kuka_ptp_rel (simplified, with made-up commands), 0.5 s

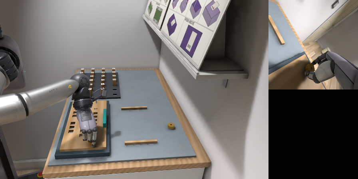R joints 104 99 73 127 -127 -107 116, 337 -425 51, 1 -1 -100, -3 -100 1, 11, tips 15 22 104, 13 55 105, 5 37 52, -8 37 46. Torso joints 754. Base. Camera 250 -996 552, 34 82 -47, 93 -37 3

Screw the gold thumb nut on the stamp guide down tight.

PTP_REL {A1 0.03, A2 0.90, A3 0.21, A4 1.06, A5 -0.82, A6 1.52, A7 -3.53}
GRIP(17.1)
SET_thumb({thumb_x -3.9, thumb_y -42.2, thumb_z 18.7})
SET_index({index_x -7.7, index_y 38.7, index_z 19.9})
